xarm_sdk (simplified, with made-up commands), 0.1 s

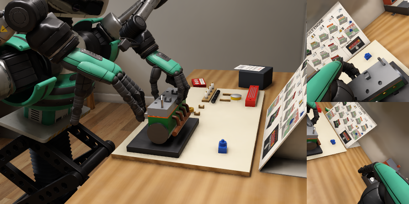R 458 -398 1027, 0 1 -100, 87 50 1, 96, tips 15 -12 123, 21 106 124, 4 106 125, -13 107 122, -28 104 102. L 454 -36 937, -1 1 -100, -100 0 1, 50, tips 15 -14 124, 24 -79 125, 6 -79 126, -10 -43 55, -22 -42 51. Base. Camera 758 -907 1256, -35 87 -34, 93 36 -6
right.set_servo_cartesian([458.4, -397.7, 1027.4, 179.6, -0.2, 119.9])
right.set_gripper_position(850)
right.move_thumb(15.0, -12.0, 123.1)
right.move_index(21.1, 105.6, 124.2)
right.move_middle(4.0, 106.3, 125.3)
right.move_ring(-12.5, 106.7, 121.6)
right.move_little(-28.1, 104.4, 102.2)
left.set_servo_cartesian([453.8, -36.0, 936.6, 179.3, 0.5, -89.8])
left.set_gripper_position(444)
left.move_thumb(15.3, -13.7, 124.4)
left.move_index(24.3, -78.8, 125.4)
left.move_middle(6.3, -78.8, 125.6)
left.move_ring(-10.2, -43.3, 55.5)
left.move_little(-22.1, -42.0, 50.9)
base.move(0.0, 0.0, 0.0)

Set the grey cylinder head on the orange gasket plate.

right.set_servo_cartesian([458.6, -397.9, 1027.5, 179.6, -0.2, 119.9])
right.move_thumb(14.9, -12.0, 123.1)
left.set_servo_cartesian([453.7, -36.3, 935.8, 179.2, 0.5, -89.8])
left.set_gripper_position(320)
left.move_thumb(15.8, -19.7, 123.9)
left.move_index(23.8, -76.3, 125.4)
left.move_middle(6.3, -75.8, 125.6)
left.move_ring(-10.3, -43.6, 55.2)
left.move_little(-21.5, -41.6, 50.9)
